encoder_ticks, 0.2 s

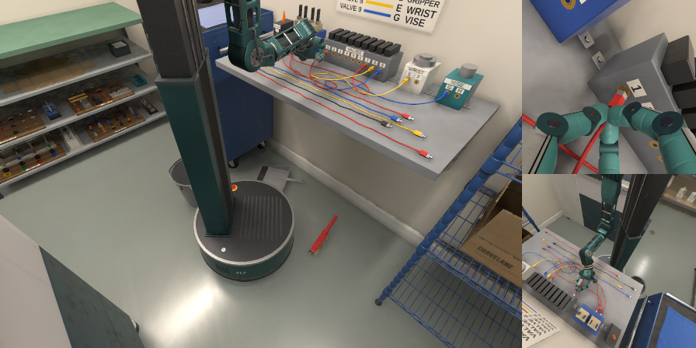R joints -46 -7 102 38 -61 35, 348 360 929, 63 61 -48, 77 -46 44, 0, tips 0 -8 153, 6 3 149, -7 4 153. Torso joints 789. Base. Camera 162 -794 1391, -5 69 -72, 100 4 -3
1519,1973,3207,2476,1351,2447,0,0,-8,153,6,3,149,-7,4,153,789,0,0,2048

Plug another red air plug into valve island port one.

1520,1999,3181,2477,1353,2445,0,0,-1,150,5,3,149,2,-1,148,789,0,0,2048
